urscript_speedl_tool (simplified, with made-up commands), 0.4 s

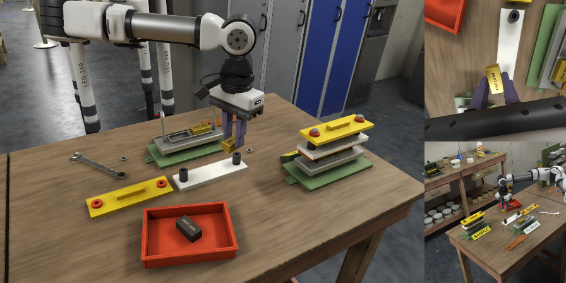R 52 374 590, 0 100 -1, -71 1 71, 25. Base. Camera 1343, 1 55 84, 100 -1 0

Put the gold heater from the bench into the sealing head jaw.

speedl(in_tool([0.033, 0.230, -0.046, 0.01, 0.01, 0.39]), a=5)
rq_move(212)
set_base([0.000, 0.000, 0.000])
